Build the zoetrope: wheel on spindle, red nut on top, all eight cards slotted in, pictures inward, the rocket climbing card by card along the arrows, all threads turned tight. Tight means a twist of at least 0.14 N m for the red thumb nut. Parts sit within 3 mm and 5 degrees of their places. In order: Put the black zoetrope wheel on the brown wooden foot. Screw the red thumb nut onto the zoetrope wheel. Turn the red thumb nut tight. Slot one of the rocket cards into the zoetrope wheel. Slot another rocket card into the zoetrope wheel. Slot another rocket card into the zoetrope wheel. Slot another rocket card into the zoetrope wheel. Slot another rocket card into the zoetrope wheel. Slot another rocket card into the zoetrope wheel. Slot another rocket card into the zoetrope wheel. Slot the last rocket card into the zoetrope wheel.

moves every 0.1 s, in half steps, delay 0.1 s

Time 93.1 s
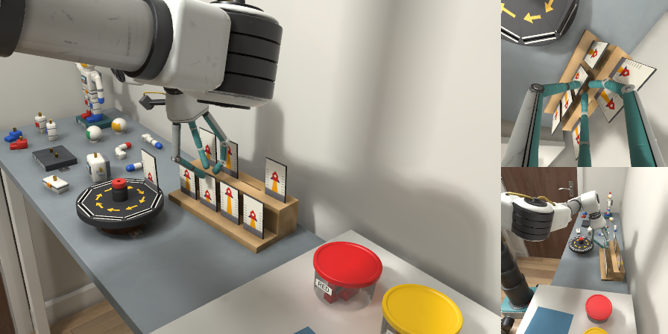C527 R479618483522595523566468568016t500485699i513507700m487507700e493532381

R496516497t500505500i495497500m505497500
Rt500505500i495497500m505497500
R497502499t500500501i495497500m505497500
Rt500499500i495497499m505497499
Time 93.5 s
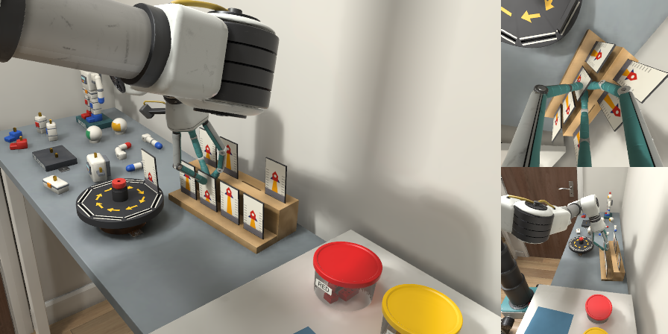C527 R479622483522595523566468568005t500491700i508505700m493505700e492534381

Rt500505498i494496497m506496497
Rt500512495i488492493m513492493
R497492499t500518493i481489490m520488489
R497484499i480488490m520488489
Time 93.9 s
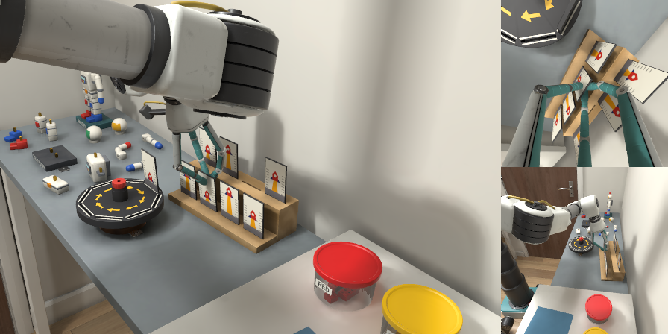C527 R479622483522595523566468568001t500491699i505503699m496503700e492535381

R496470500t500517494
R496458500
R495448498
R495442498m519488490e512466501
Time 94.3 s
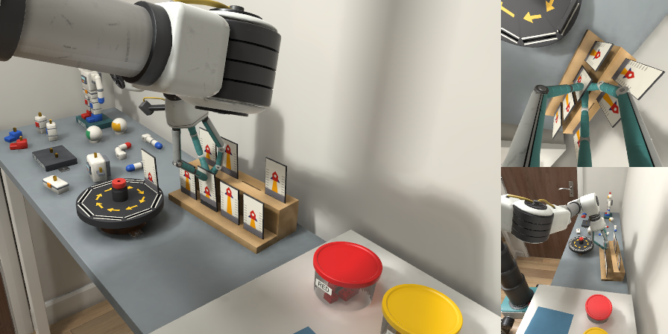C527 R479619482522595523566468568000t500492699i504503699m496503699e493533380

R496446497
R495454498
R496468500
hold
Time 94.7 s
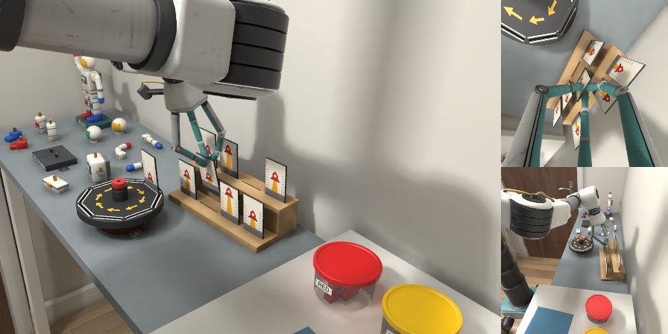C527 R479611482522595524566467568000t500492699i504503699m497503699e494529380

hold
R497496499
hold
hold
hold
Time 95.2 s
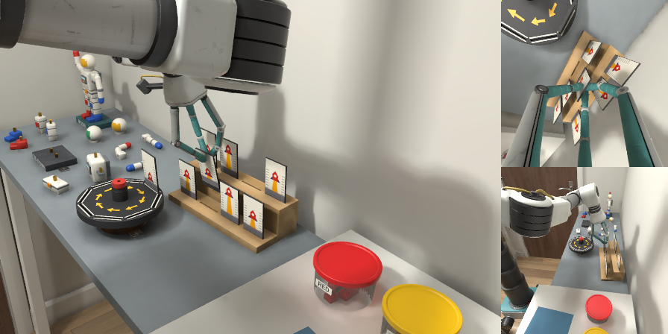C527 R479609482522595523566468568000t500492699i504503699m497503699e495528380

R497474499
R495448498500504500500
R484418494503514505500
R467406487504532514500
R439424473507560523500e504488498
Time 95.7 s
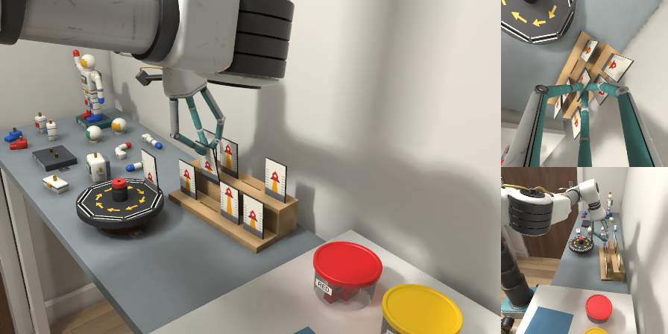C527 R478604482522595523567468567000t500492699i504503699m497503699e495525380

R414452463506586532500e494510505
R399478459499602531500e478520524
R398492462488604526500
R410506469480592518500
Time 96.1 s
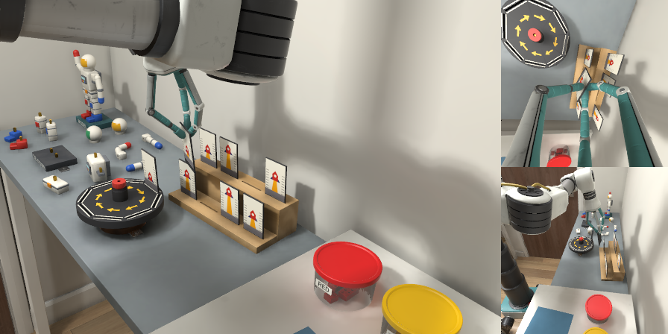C527 R468595477516597519591478536000t500492699i504503699m497503699e495525381

R430522478477574513500
R454540486482548509500
R475554490
R489562494
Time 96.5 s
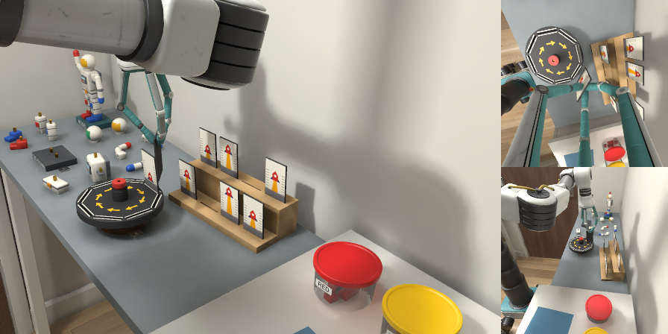C527 R456598472513599503599488496000t500492699i504503699m497503699e488529388

R496560497
R497544499
hold
hold
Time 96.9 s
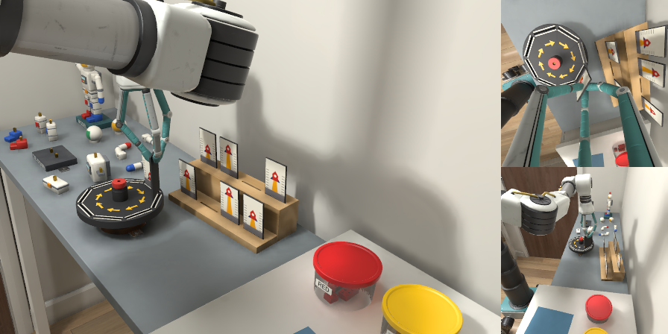C527 R455607471512599500599488492000t500492699i504503699m497503699e486534388

hold
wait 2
R496500500500502500500
R496504500
R496508500
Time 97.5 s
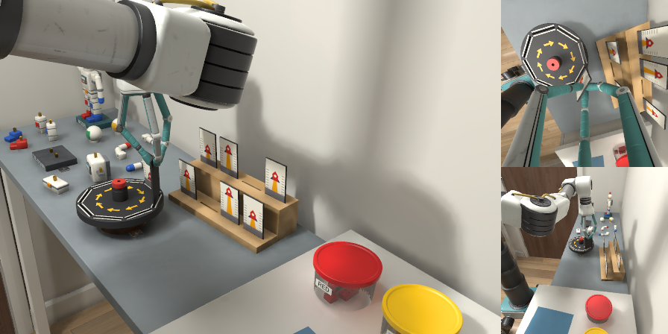C527 R455608471512599500599488491000t500492699i504503699m497503699e486535388

R497510499
R497512499e500500500
R498512501
R498512501
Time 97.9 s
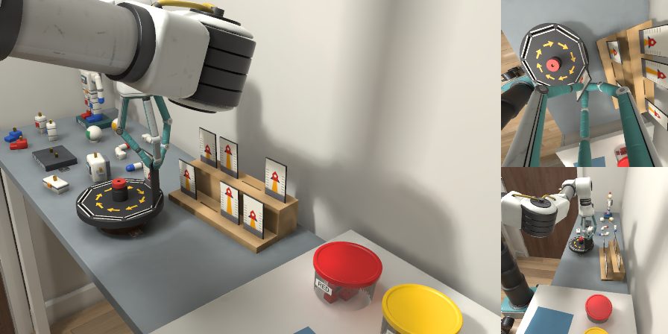C527 R454610471511599500599489491000t500492699i504503699m497503699e485535388

R496512502
R496510500
R497510499
hold
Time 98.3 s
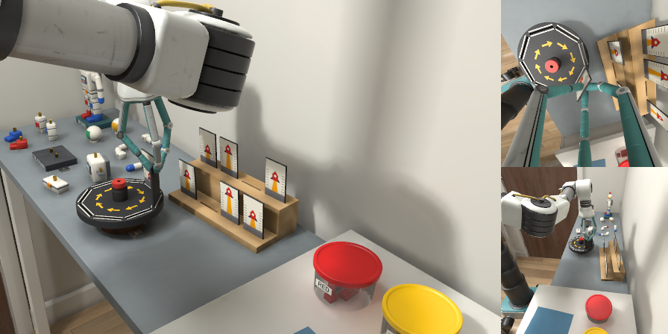C527 R454612471511599500599489491000t500492699i504503699m497503699e485536388

R497504499
hold
hold
R497500508500486500500
R498498519500472500500
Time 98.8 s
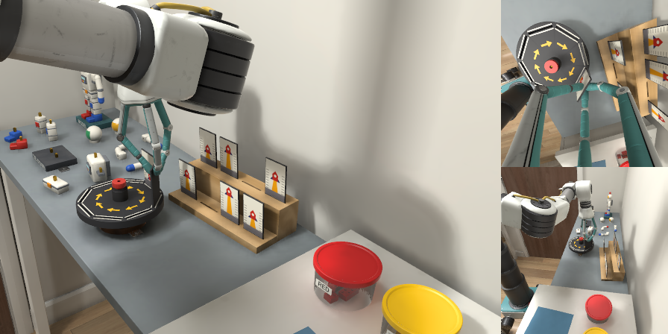C527 R454613471511599500599489491000t500492699i504503699m497503699e485536388

R497498530500454500500
R493498537500444500500
R488498541500434500500
R486498542502430499500e490480520
